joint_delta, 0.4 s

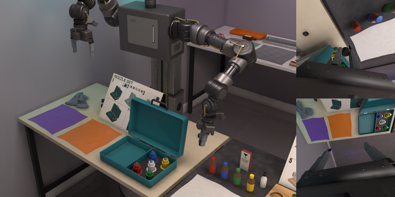R joints 147 -2 -144 96 -30 52 -172, 519 -85 551, 0 0 -100, 0 100 0, 110. L joints 82 80 -113 98 -50 -1 62, 393 550 179, 13 -12 -98, 71 71 0, 23. Torso joints 920. Base. Camera 1757 1242 1230, -71 -53 -47, -59 81 -2

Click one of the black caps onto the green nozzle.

R501500500500500502500500 L537400513386453553510478 T499 B500500500
